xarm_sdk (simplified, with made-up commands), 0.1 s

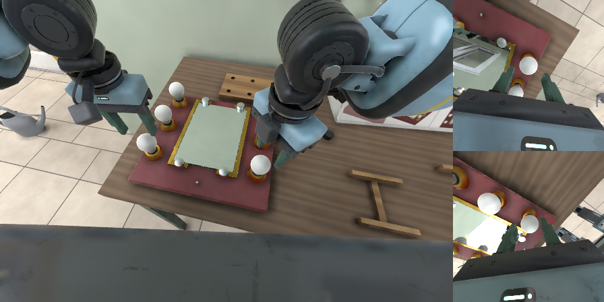R 392 -82 925, 0 0 -100, -84 -54 0, 47. L 435 208 933, 0 0 -100, 2 100 0, 57. Base. Camera 204 4 1227, 52 2 -85, 4 -100 0
right.set_servo_cartesian([391.6, -82.1, 925.5, 180.0, 0.1, -57.6])
right.set_gripper_position(366)
left.set_servo_cartesian([435.0, 207.6, 932.8, 179.9, 0.1, 178.9])
left.set_gripper_position(442)
base.move(0.0, 0.0, 0.0)

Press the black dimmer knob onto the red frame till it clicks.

right.set_servo_cartesian([422.2, -128.7, 934.5, 179.8, 0.2, -55.8])
left.set_servo_cartesian([434.9, 206.6, 940.1, 179.8, -0.1, 178.8])
base.move(0.1, 0.0, 0.0)
